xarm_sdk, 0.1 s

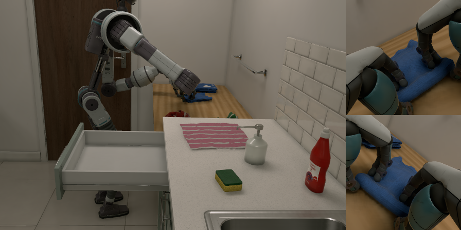R 576 -19 826, 13 15 -98, 97 19 16, 36, tips 22 31 153, 30 87 155, 6 88 154. L 582 91 827, 13 -16 -98, -96 23 -17, 35, tips 22 -32 153, 30 -86 154, 6 -88 154. Base. Camera -419 -2109 1503, 37 87 -33, 93 -38 5
right.set_servo_cartesian([576.4, -19.3, 825.9, 171.0, -6.7, 102.2])
right.set_gripper_position(258)
right.move_thumb(21.6, 30.9, 153.3)
right.move_index(29.7, 86.7, 154.9)
right.move_middle(5.9, 88.1, 154.5)
left.set_servo_cartesian([582.1, 91.0, 826.9, -170.4, -7.3, -104.8])
left.set_gripper_position(248)
left.move_thumb(21.5, -31.7, 152.8)
left.move_index(29.8, -86.1, 154.5)
left.move_middle(5.8, -87.5, 154.3)
base.move(0.0, 0.0, 0.0)

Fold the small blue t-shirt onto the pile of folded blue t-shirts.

right.set_servo_cartesian([574.8, -19.5, 823.8, 171.3, -6.8, 102.1])
right.set_gripper_position(226)
right.move_thumb(21.6, 31.9, 153.3)
right.move_index(29.7, 84.7, 154.9)
right.move_middle(5.9, 86.4, 154.2)
left.set_servo_cartesian([581.6, 91.0, 826.8, -170.5, -7.3, -104.8])
left.set_gripper_position(122)
left.move_thumb(22.5, -44.7, 149.8)
left.move_index(29.8, -77.1, 152.5)
left.move_middle(5.8, -82.5, 153.3)
base.move(-0.1, -0.1, 0.0)
